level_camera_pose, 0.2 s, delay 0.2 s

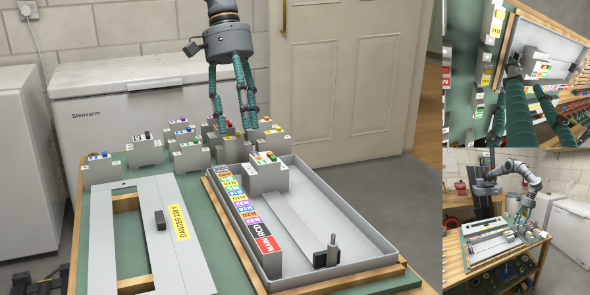R 26 305 816, 11 91 -40, 95 -22 -22, 66. Base. Camera 428, -2 40 92, 100 5 0
R506576454511591460595478478066 B500500500

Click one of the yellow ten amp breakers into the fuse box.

R502576465512591460595478479066
